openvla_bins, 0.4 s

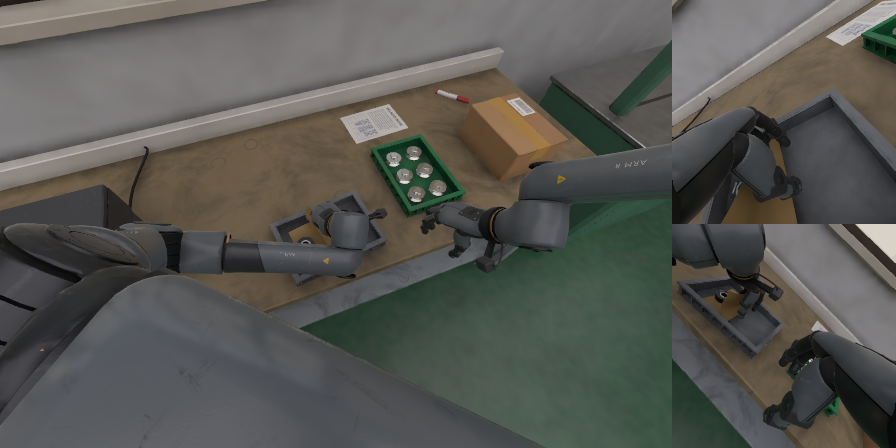R 238 35 648, -1 50 86, -56 -72 41, 60, tips 17 8 124, 27 85 125, 6 85 125, -16 85 121. L -9 11 791, 5 44 89, 58 71 -39, 28, tips 17 -16 124, 26 -76 125, 6 -44 75, -13 -40 67. Camera 1544, 0 -51 -86

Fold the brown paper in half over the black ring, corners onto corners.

128 128 128 128 128 128 159 128 128 128 128 128 128 128 128 128 128 128 128 107 138 123 133 136 123 73 128 128 128 128 128 128 128 128 128 128 128 128
